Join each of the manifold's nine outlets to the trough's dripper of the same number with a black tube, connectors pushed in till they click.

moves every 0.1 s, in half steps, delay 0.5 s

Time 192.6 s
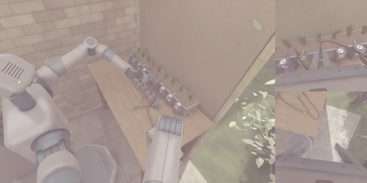C546 R517663299500600500558500419128e484591221 L534695464575556534542500409012e412625476

L492530500496502509500
L492538500496506511500
L492546500496512511500
L489552502493520513500
L489556502493524513500
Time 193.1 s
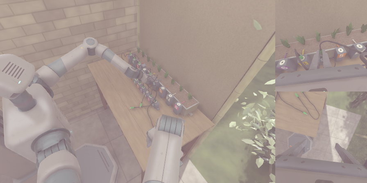C546 R518663299500600500558500419128e484591221 L534695464575557534541500409012e412625476

L489558502495526515500
L489558502495526515500e493494503
L489556502497524514500e498492500
L491548502498518512500e503490496
L491546502498510512500e509496494
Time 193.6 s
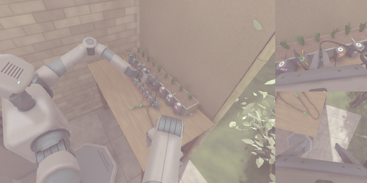C546 R517663298500600500558500419128e484591221 L534695464577557528534500406012e409626478

hold
hold
hold
hold
hold
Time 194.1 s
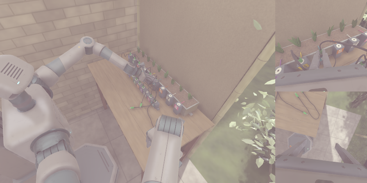C546 R517663298500600500558500419128e484591221 L533697464580558515519500402013e406625480

hold
L493532503498500510500
L493520503499500506500
L495506503499500504500
L495496503500500500518
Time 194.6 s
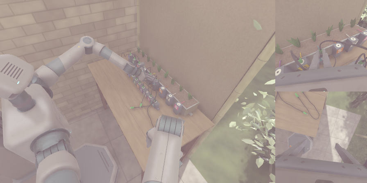C546 R517663298500600500558500419128e484591221 L533697464580558514518500402013e405625480

L495494503
hold
hold
L494492497
L487490495
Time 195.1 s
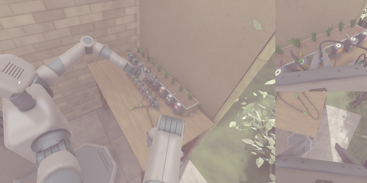C546 R518663299500600500558500419128e484591221 L533698464580558514518500402022e405625480

L475482493e487486506
L450466487e469476515
L425450476e449460521
L396434460500500502500e432446526
L376424444499500508500e425424521
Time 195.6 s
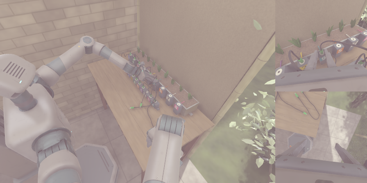C546 R518663299500600500558500419128e484591221 L533696464580558514518500402031e404624481

L363426428496500524500e439390499
L359434415492500541500e458358472
L371452409489500557500e486360453
L384468403489500567500e511398451
L393488397488500575500e541442453
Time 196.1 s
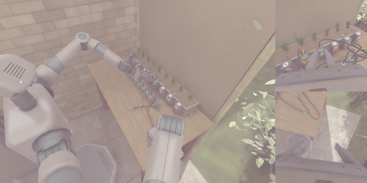C546 R518663299500600500558500419128e484591221 L519687459580559514518500402031e394616484

L398512379484500585500e578470441
L407542369482500594500
L423578366481500600500
L444606376483500603500
L468626400483500601500
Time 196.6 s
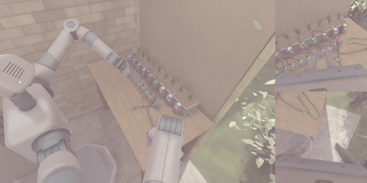C546 R518663299500600500558500419128e484591221 L496678442556582511519500402031e390595478

L485630430483500592500
L496618458485500579500
L500596478489500559500
L502568490493500537500
L501544496
